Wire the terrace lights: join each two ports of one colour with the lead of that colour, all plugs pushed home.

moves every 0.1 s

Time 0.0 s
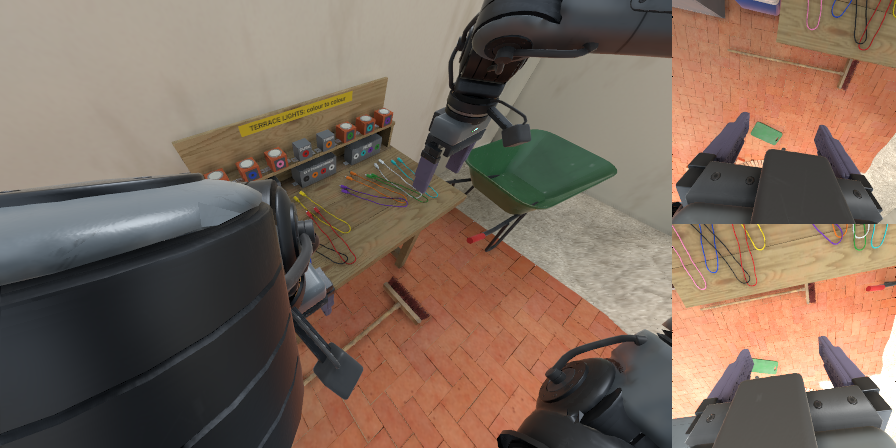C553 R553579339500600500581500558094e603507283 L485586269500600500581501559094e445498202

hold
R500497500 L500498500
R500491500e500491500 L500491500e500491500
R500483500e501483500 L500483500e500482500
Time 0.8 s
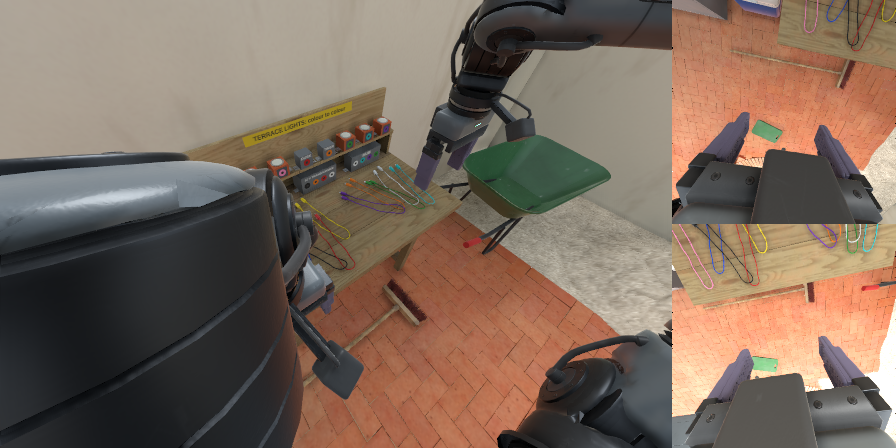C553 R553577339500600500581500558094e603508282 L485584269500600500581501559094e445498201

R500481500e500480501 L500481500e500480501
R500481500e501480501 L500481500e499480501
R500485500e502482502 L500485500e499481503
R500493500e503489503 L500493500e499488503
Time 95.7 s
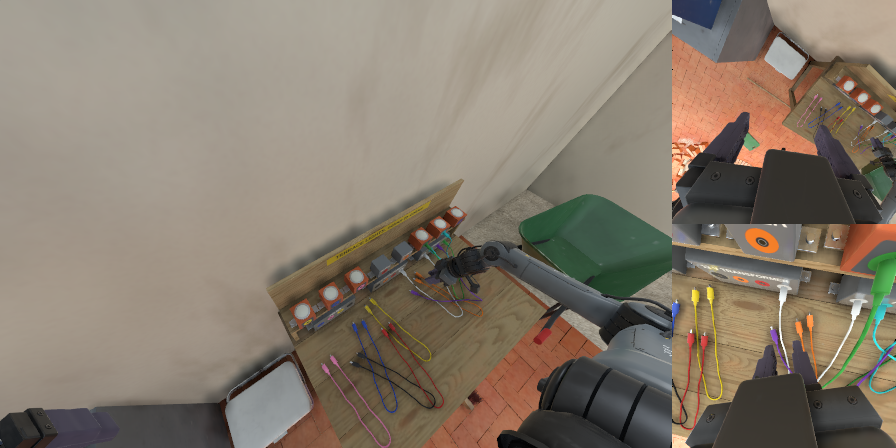C553 R591712343471594517556502583025e639611271 L435581233500600500552500585094e411511160

R482533484499489496500
R488526488500493497500
R493517493500496498500
R498508497
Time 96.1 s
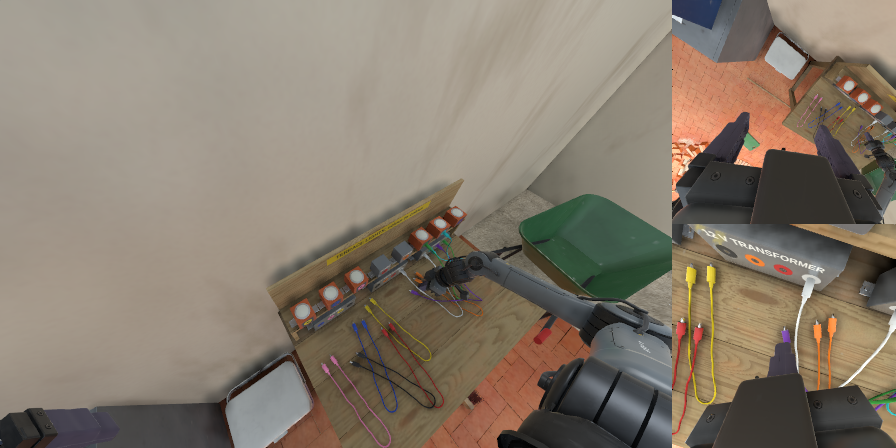C553 R587722339474595514547500588000e635617273 L435581233500600500552500585094e411511160

R500502500500499499500
hold
hold
R498507500
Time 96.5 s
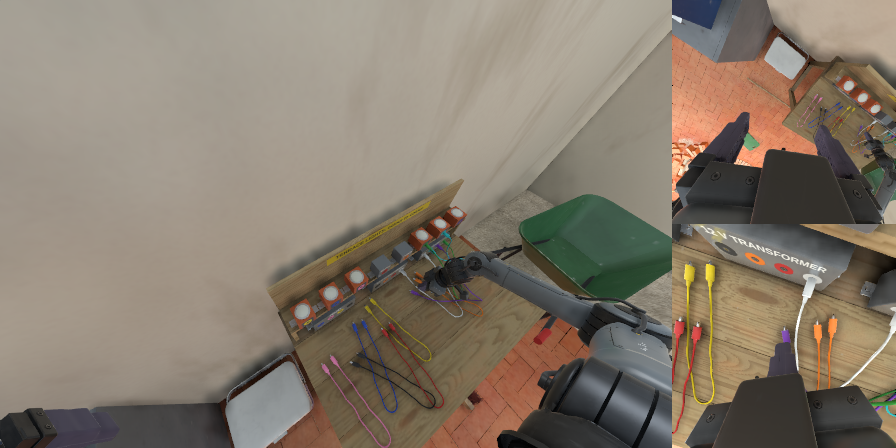C553 R587722339474596514547500588000e635617273 L435581233500600500552500585094e411511160

R496515500
R496523499
R498528501500501500500
R500523502
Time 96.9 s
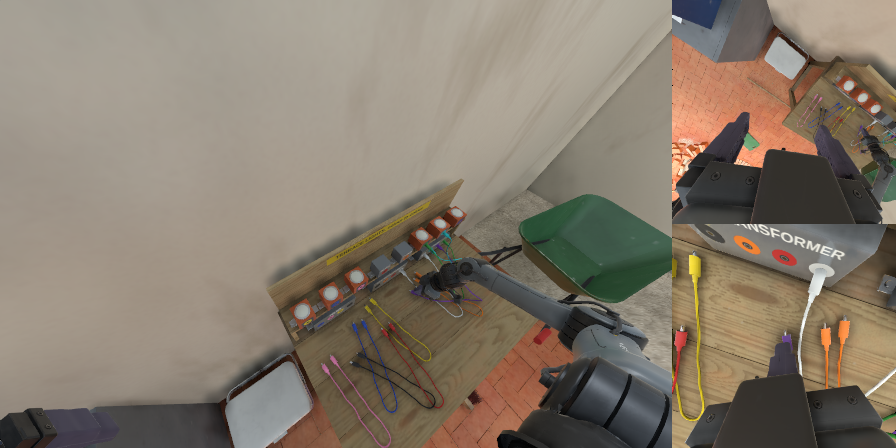C553 R585732339474596514547500588000e630623274 L435581233500600500552500585094e411511160

R502514503500500500525
R503507503
hold
hold
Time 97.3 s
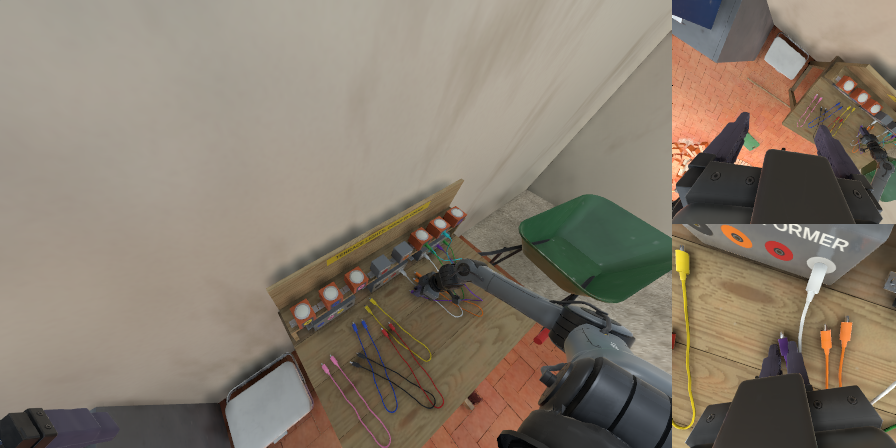C553 R586736340474596514547500588020e627626274 L435581233500600500552500585094e411511160

hold
hold
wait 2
R500500500500498500500
R500501500500497500500
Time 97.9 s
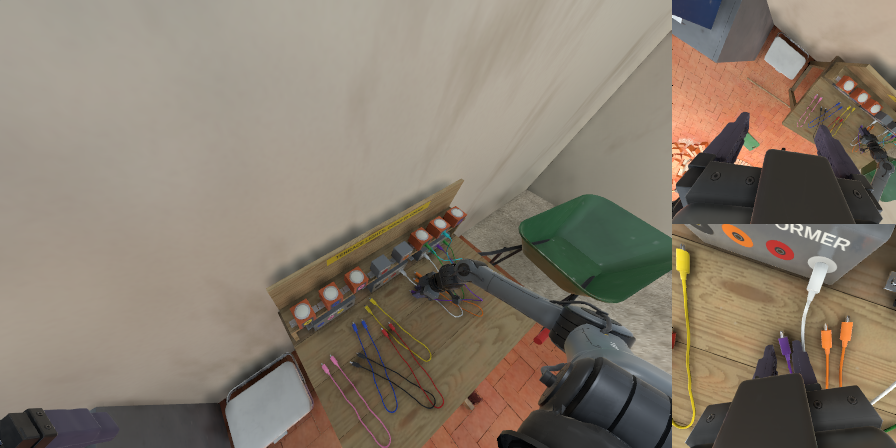C553 R586736340474596513546500589025e627626275 L435581233500600500552500585094e411511160

R501503501500496500500
R501506501500496500500
R500507501
R499509500
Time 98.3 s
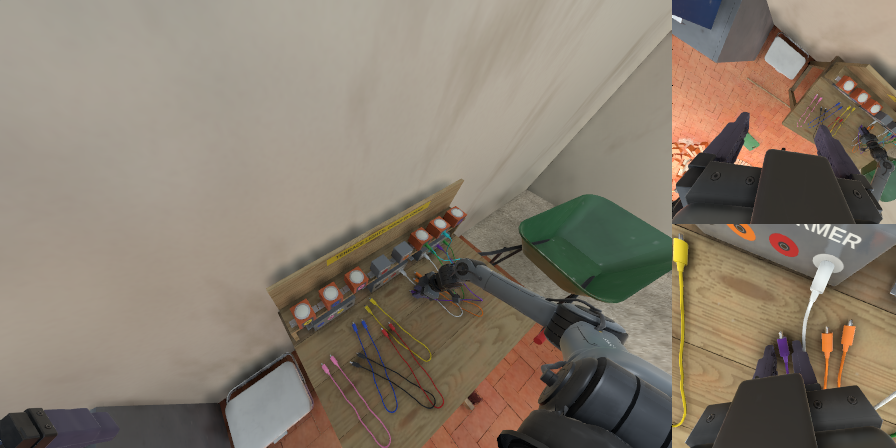C553 R586738340473596512542500591025e626626276 L435581233500600500552500585094e411511160

R499506500
hold
hold
R500500500500500500475
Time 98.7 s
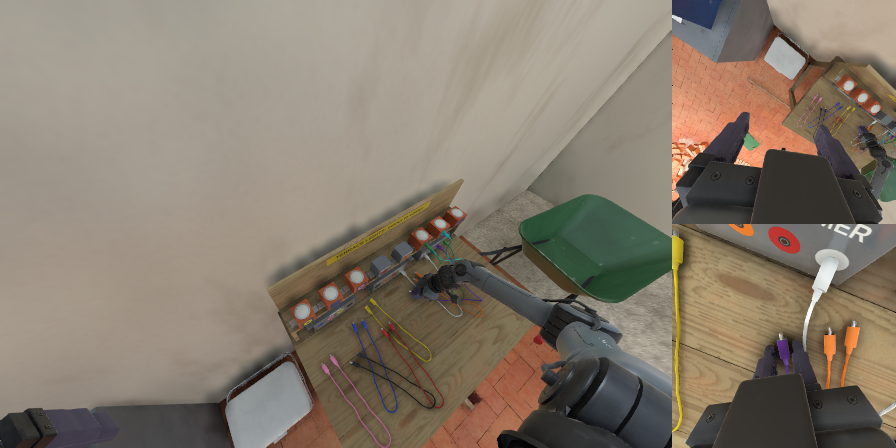C553 R586740340473596512542500591025e625627276 L435581233500600500552500585094e411511160

hold
hold
hold
hold
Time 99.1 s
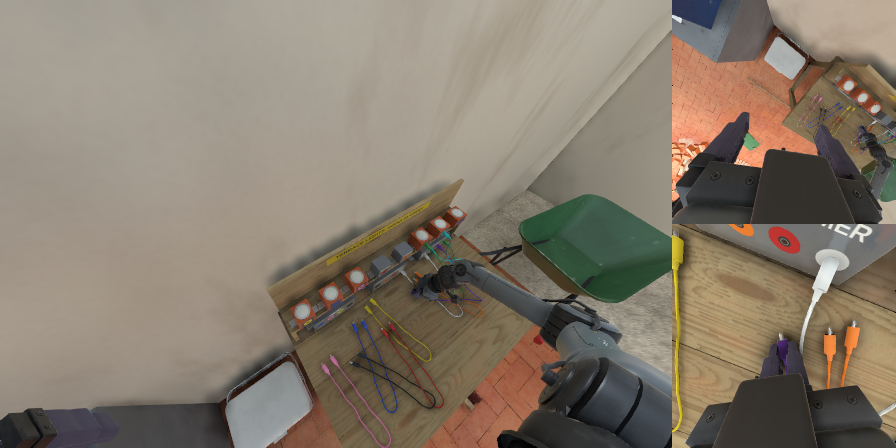C553 R586740340473596512542500591012e625627276 L435581233500600500552500585094e411511160

hold
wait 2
R508498497
R514494494
R513480494
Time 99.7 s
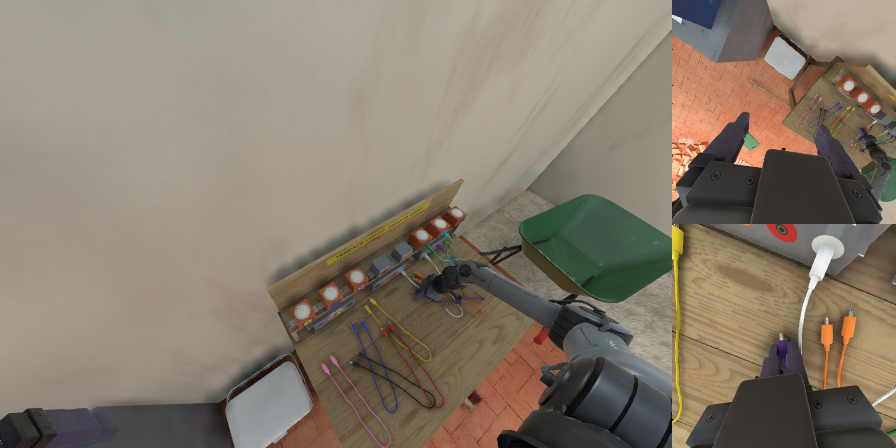C553 R590738338473596512542500591012e627626275 L435581233500600500552500585094e411511160

R508465496
R509456502502502499500
R512454508503505498500
R516454513504507496500
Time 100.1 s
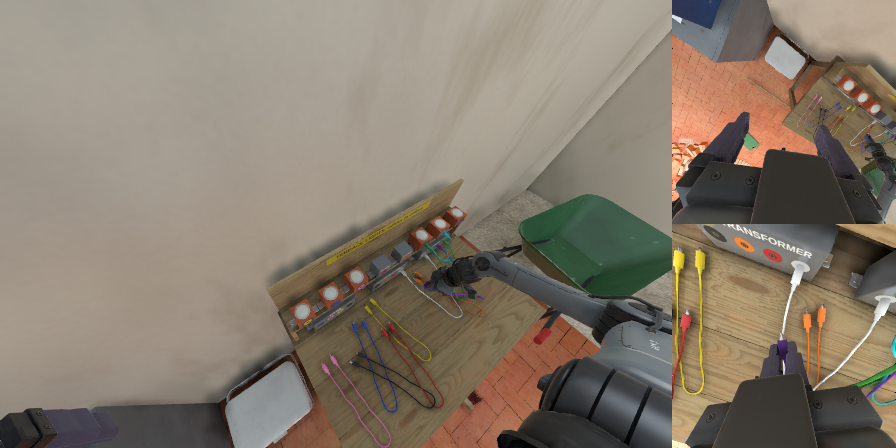C553 R594721339476596516545497589012e637613273 L435581233500600500552500585094e411511160

R519456517506508495500
R524460520506508495500
R529465523506509495500
R534473527507509494500
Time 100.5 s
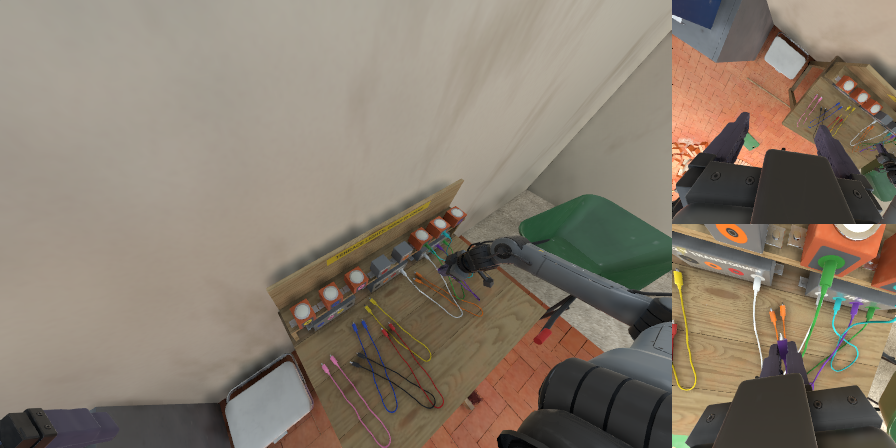C553 R606701349487595528557484581012e643602270 L435581233500600500552500585094e411511160

R539482529507509494500
R541490531506509494500
R542496532506509494500
R542499533506509495500
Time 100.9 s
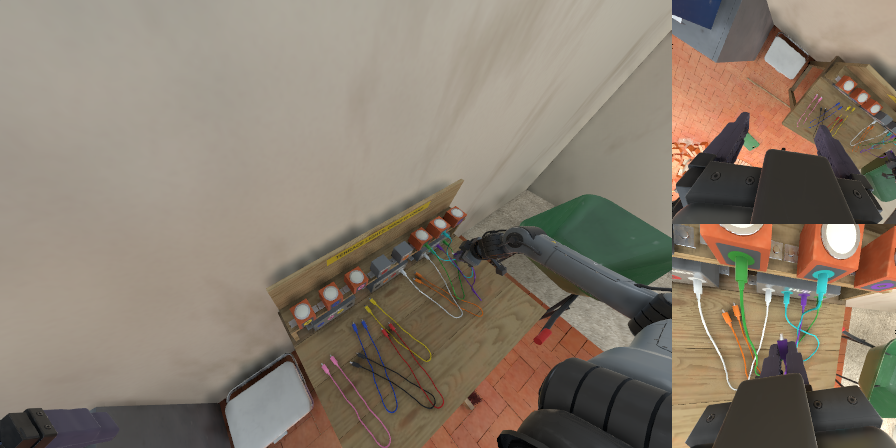C553 R624698363500593538565472571012e643601271 L435581233500600500552500585094e411511160

R542500532506508495500e495497515
R540500533506508494500
R538500535506508494500
R530501534506508495500
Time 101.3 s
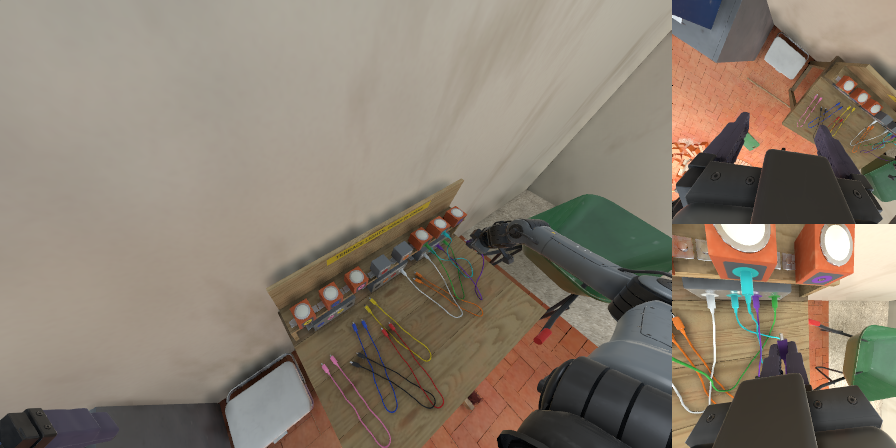C553 R641698378512589545570461559012e640601279 L435581233500600500552500585094e411511160

R524502534505507496500e483508523
R518502534505506496500
R512501535504505496500
R504504530503504497500e473524520
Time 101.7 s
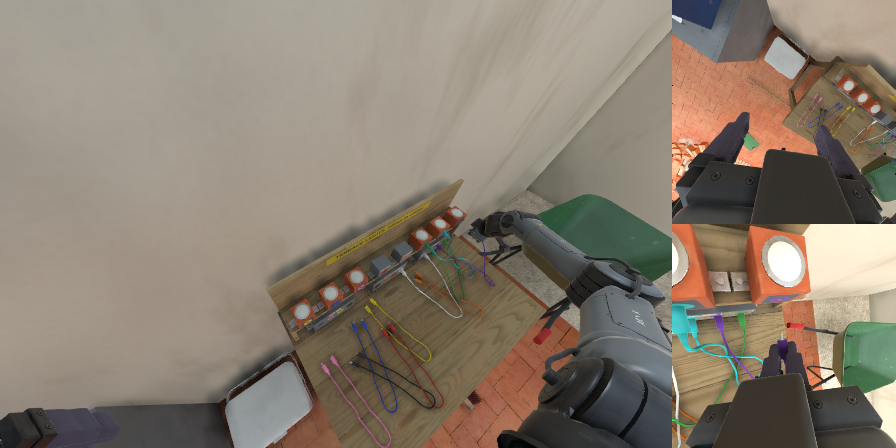C553 R649698393521585549573453550012e631607289 L435581233500600500552500585094e411511160

R496504523e476521516
R492504514e483511512
R495502507500500500500
hold
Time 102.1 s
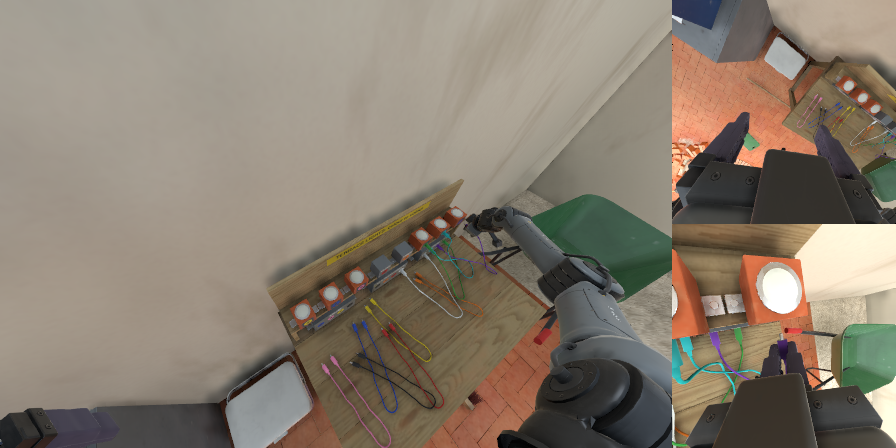C553 R647699399522584550573452549012e623612295 L435581233500600500552500585094e411511160

hold
hold
hold
R497500504
R494500508
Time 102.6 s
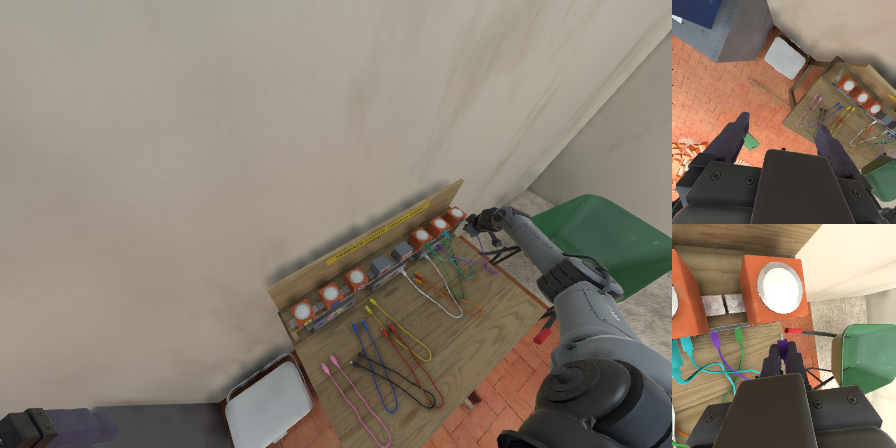C553 R646700399522584550573452549012e623612295 L435581233500600500552500585094e411511160

R493500509
R494500508
R494499508
R493498509
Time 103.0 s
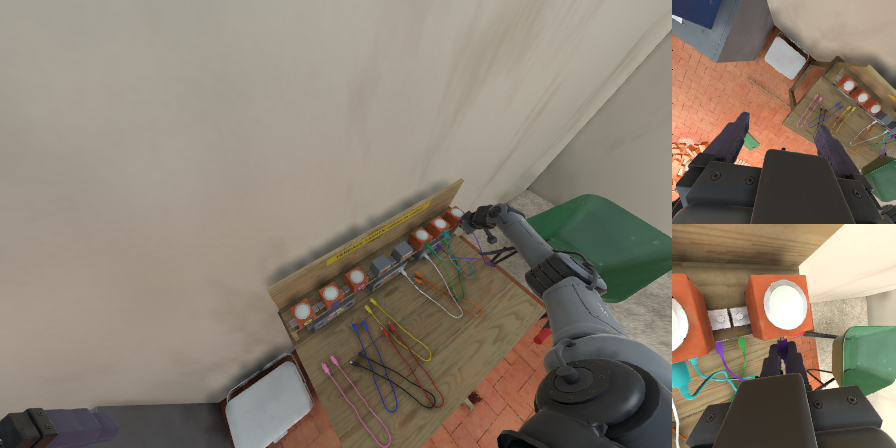C553 R644700403522584549573452549012e619613299 L435581233500600500552500585094e411511160

R492497512
R491497514
R490496515
R490496515
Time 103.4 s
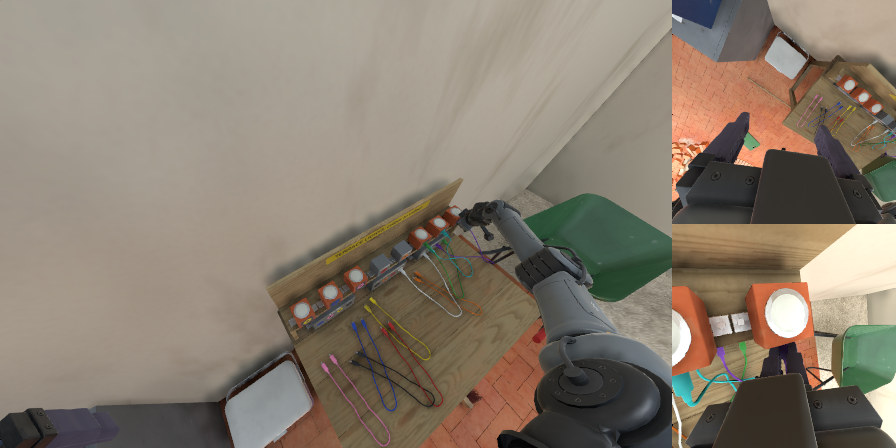C553 R642700404523585547573452549012e615613302 L435581233500600500552500585094e411511160

R491496513
hold
R494497509
R498498505
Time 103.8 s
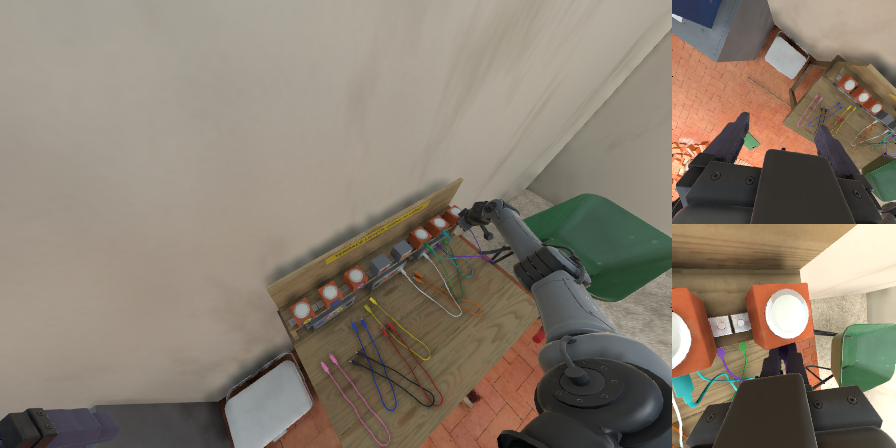C553 R643700404524585547573452549012e615613302 L435581233500600500552500585094e411511160

R499499503
R500499501
hold
hold
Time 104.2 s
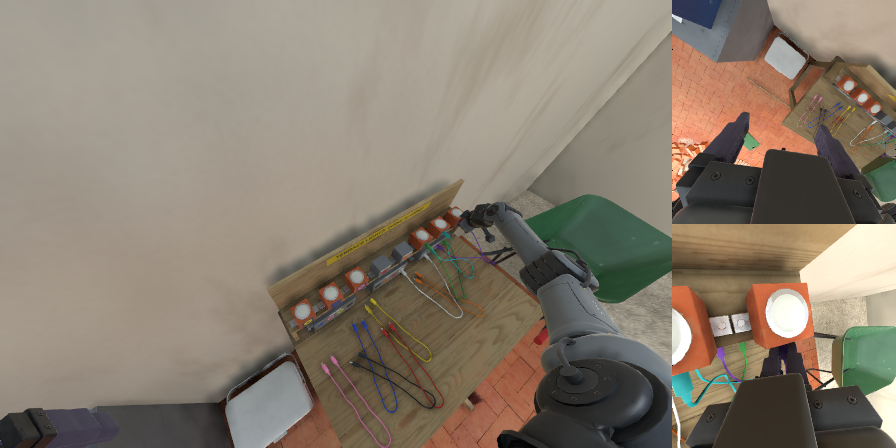C553 R643700404522584549573452549012e617613300 L435581233500600500552500585094e411511160

R499499501501500501513
hold
R500499501
hold
